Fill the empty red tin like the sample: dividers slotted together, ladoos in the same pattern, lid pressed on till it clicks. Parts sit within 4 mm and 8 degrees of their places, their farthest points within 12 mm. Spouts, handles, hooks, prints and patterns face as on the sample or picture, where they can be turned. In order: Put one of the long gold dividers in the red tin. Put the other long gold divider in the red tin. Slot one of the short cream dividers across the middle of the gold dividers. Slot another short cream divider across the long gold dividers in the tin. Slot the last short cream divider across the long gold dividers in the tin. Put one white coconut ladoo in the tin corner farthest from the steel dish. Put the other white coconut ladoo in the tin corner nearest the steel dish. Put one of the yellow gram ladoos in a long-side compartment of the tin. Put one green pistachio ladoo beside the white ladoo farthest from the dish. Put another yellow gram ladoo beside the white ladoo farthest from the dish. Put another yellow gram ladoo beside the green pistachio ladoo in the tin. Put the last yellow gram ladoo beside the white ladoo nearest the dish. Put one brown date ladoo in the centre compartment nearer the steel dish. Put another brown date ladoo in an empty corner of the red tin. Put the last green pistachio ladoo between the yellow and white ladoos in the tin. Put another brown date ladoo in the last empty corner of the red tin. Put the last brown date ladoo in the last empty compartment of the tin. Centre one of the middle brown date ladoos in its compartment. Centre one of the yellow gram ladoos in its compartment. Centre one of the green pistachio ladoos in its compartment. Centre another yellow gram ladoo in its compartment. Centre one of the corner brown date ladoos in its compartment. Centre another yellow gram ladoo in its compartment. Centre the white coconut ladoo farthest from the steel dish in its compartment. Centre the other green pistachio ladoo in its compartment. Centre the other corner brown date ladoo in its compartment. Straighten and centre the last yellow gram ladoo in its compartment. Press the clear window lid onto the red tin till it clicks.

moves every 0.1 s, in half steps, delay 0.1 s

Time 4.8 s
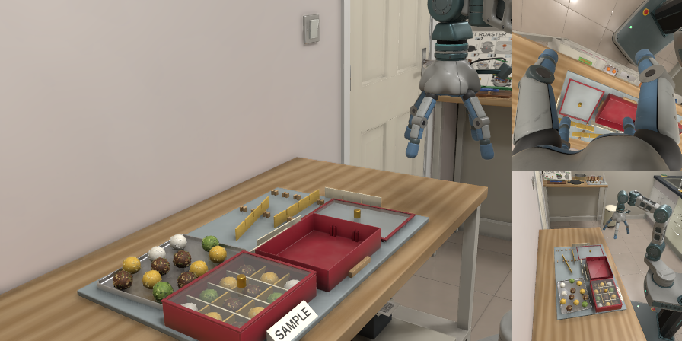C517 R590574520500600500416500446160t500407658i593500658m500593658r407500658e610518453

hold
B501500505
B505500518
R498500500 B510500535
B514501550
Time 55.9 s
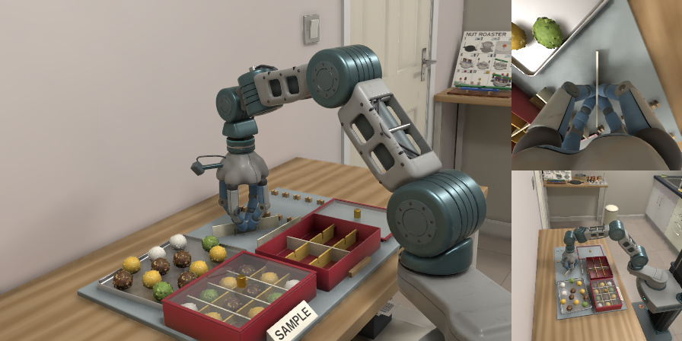C517 R490619538500600500544500590008t500488659i514500659m500514658r487500659e536535487

Rt500510494i485500491m500486492r514500491
R502498500t500512493i481500489m500482490r518500489
R500482500i483500490
R500466500m500484491
R500456498
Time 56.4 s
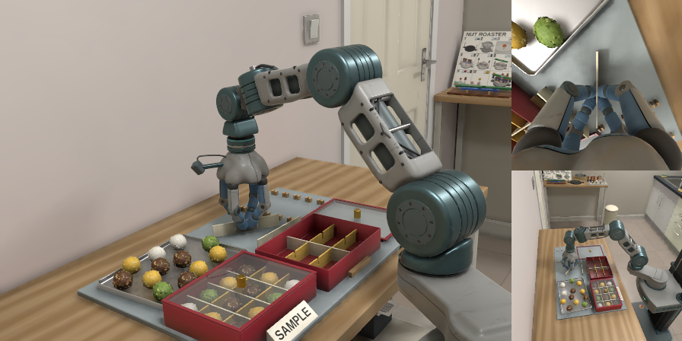C517 R490618538500600500544500590004t500489657i512500657m500512656r489500657e537535487

R502452500
R500450500
R503450493500502500500
R513452477500514500500
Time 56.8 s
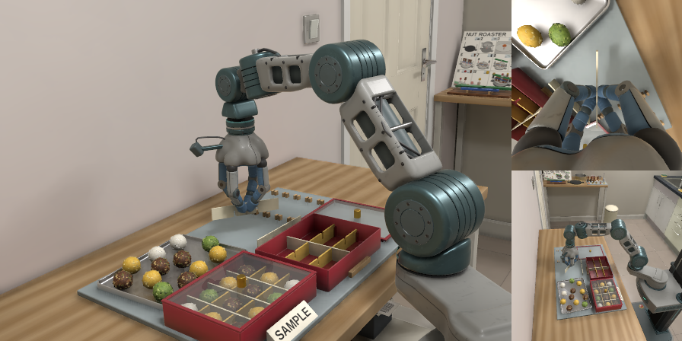C517 R490608538500600500544500590004t500489657i512500657m500512656r489500657e537533485

R529456457500526498500
R547472432500542498500
R559490413499552496500
R563498404497558497500e569460434
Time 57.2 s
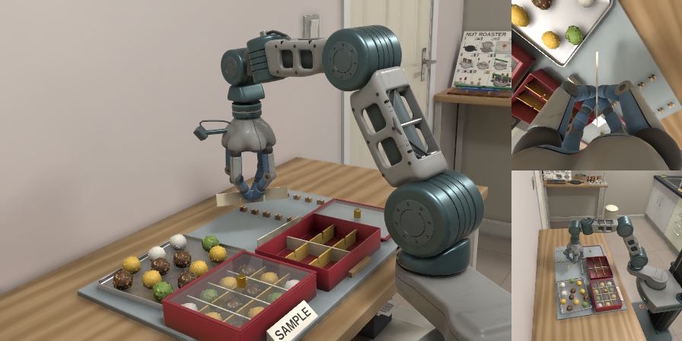C517 R495599529500600500560500580004t500489657i512500657m500512656r489500657e544525477

R563500404497558497500
R565500406497558497500
R563502404499558496500
R558508410499554496500
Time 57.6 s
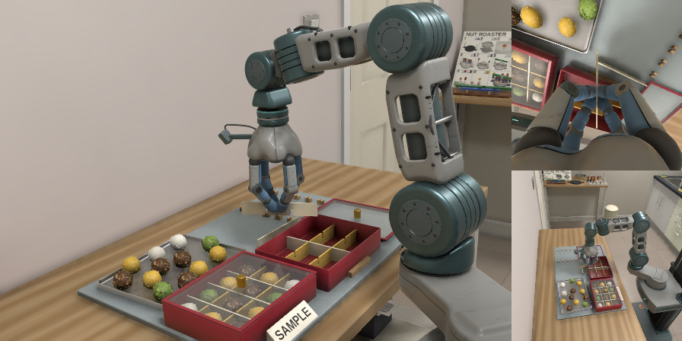C517 R509599509502600499587499549004t500489657i512500657m500512656r489500657e559518461

R551518423497548497500
R532526452497530497500
R512530479497512497500
R501522496498504498500
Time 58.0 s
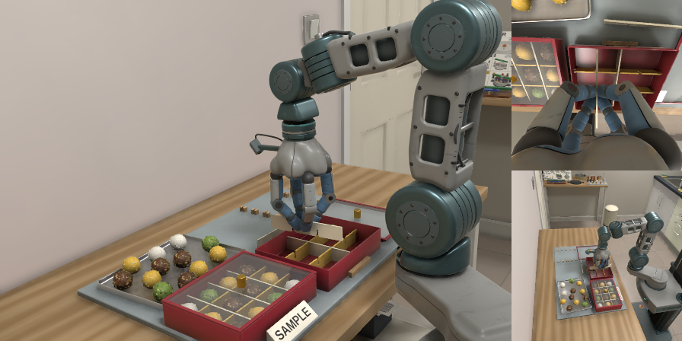C517 R520603493503600498598497517004t500489657i512500657m500512656r489500657e570517450

R500512500
R502504500500500500500
hold
hold
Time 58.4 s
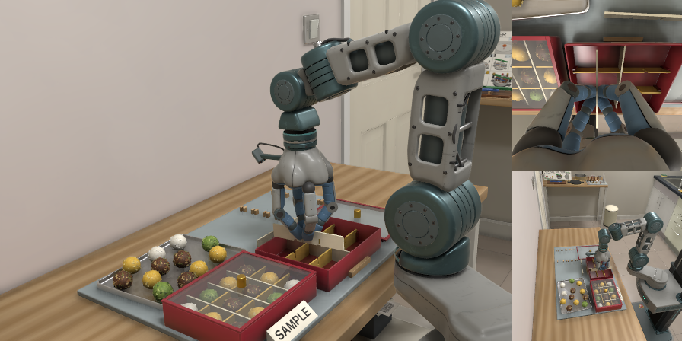C517 R520606492504600497599497515004t500489657i512500657m500512656r489500657e569517450

R498506500
R498510502498498502500
R498512502
R498512502
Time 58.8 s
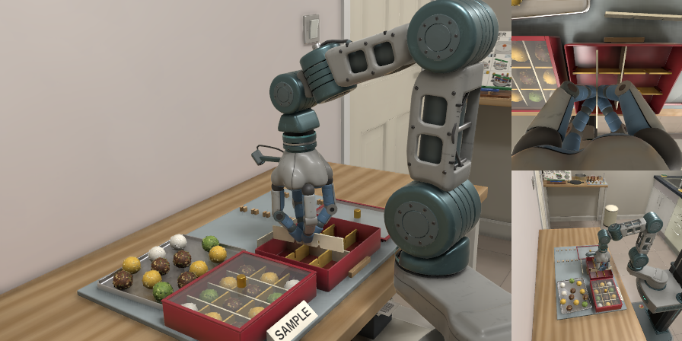C517 R519607493503600497599497516004t500489657i512500657m500512656r489500657e568517450

R496508501
R495506503
R497508503
R498512500
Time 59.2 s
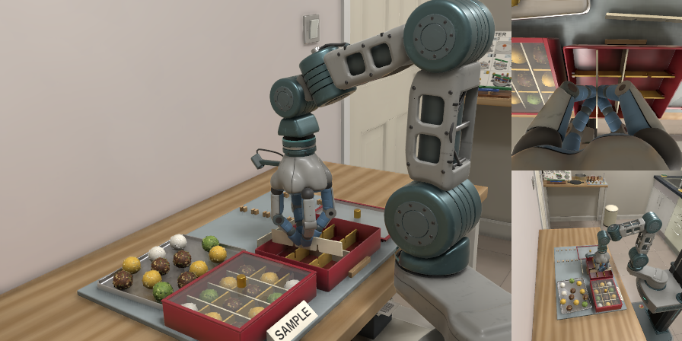C517 R519609493503600496599498516004t500489657i512500657m500512656r489500657e567517451

R502520498503500503500
R503524497505500505500
R504524499505500505500
R502524500503500505500e509500504
